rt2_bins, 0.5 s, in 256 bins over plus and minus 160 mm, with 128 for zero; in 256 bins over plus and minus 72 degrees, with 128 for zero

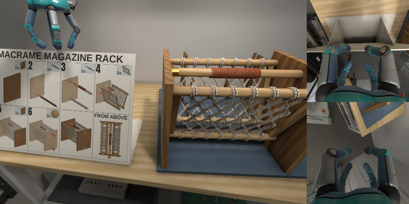R 360 -250 401, 34 3 -94, 72 -65 25, 45, tips 0 -29 123, 29 0 123, 0 29 123, -29 0 123. L 324 507 285, -19 -6 -98, 93 -32 -16, 48, tips 0 30 123, 31 0 123, 0 -31 123, -31 0 123. Base. Head 37 34. Camera 147 53 379, 66 50 -56, 60 -80 0

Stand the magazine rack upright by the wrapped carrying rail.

0 128 128 128 128 128 128 163 128 128 128 128 128 128 128 128 128 128 128 128 117 134 159 143 102 125 158 128 128 128 128 128 128 128 128 128 128 128 128 128 128 128 128 128
